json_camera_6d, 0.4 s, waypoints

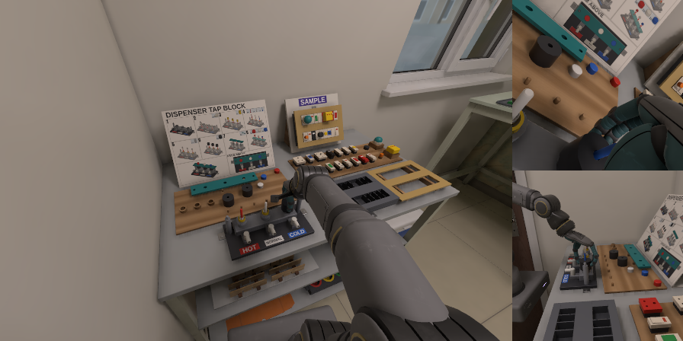R 101 105 621, -1 79 61, -5 -61 79, 35, tips 12 15 104, 18 63 106, 3 64 105. Camera 538, 0 -79 -62
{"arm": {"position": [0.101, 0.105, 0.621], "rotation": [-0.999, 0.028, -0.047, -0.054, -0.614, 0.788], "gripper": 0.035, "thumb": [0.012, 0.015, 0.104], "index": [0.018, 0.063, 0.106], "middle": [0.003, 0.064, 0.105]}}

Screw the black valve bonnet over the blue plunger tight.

{"arm": {"position": [0.101, 0.104, 0.622], "rotation": [-0.818, -0.357, 0.451, 0.575, -0.509, 0.641], "gripper": 0.021, "thumb": [0.014, 0.028, 0.103], "index": [0.017, 0.053, 0.104], "middle": [0.003, 0.057, 0.104]}}
